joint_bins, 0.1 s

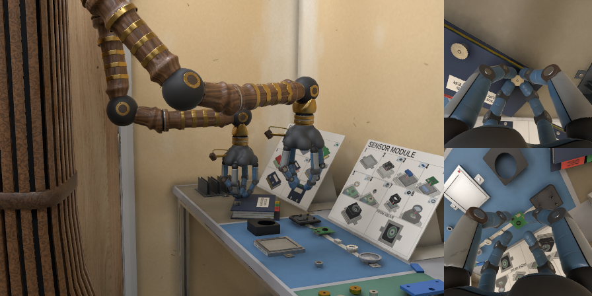R joints 20 37 -59 72 32 -93 11, 720 -88 159, -1 1 -100, 92 39 0, 40, tips 0 -30 179, 30 0 179, 0 29 178, -30 0 179. L joints -80 11 89 92 -12 -92 -31, 550 223 50, -1 1 -100, -93 37 1, 18, tips 0 17 178, 18 1 178, 2 -20 178, -19 -1 178. Torso joints 682. Base. Camera 419 -1686 525, 3 99 -16, 100 -3 0

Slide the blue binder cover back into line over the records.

128 128 128 128 128 128 128 52 128 128 128 128 128 128 128 128 128 128 128 128 115 131 143 131 126 128 139 4 128 128 128 128 128 128 128 128 128 128 128 128 128 128 128 128
